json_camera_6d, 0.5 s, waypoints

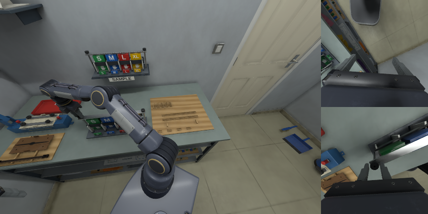R -530 56 693, 0 66 75, 97 18 -15, 33. L -469 316 302, 0 66 75, -45 67 -59, 110. Base. Head -63 49. Camera 738, 0 -66 -75
{"right": {"position": [-0.530, 0.056, 0.693], "rotation": [0.236, -0.731, 0.640, 0.972, 0.179, -0.155], "gripper": 0.033}, "left": {"position": [-0.469, 0.316, 0.302], "rotation": [0.894, 0.338, -0.294, -0.448, 0.674, -0.587], "gripper": 0.110}, "base": [0.000, 0.000, 0.000], "head": [-1.106, 0.854]}

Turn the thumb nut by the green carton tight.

{"right": {"position": [-0.529, 0.056, 0.693], "rotation": [-0.727, -0.515, 0.454, 0.687, -0.550, 0.475], "gripper": 0.027}, "left": {"position": [-0.469, 0.316, 0.302], "rotation": [0.894, 0.339, -0.294, -0.448, 0.673, -0.588], "gripper": 0.110}, "base": [0.000, 0.000, 0.000], "head": [-1.104, 0.854]}
